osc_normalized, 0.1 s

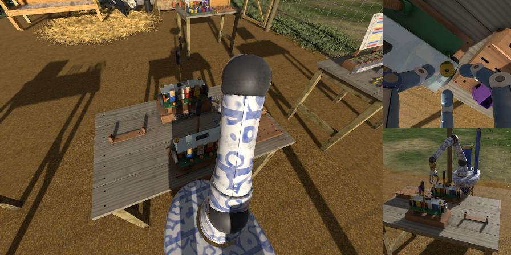R 446 -227 191, 0 0 -100, 9 -100 0, 42, tips 0 -29 147, 25 14 147, -25 14 146. Base. Camera 12 123 785, 60 -23 -77, -36 -93 0

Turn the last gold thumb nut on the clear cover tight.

[0.001, 0.003, -0.025, 0.000, 0.000, 0.000, 0.42, 0.000, 0.000, 0.000, 0.000, 0.000, 0.000, 0.000, 0.000, 0.000, 0.000, 0.000, 0.000]
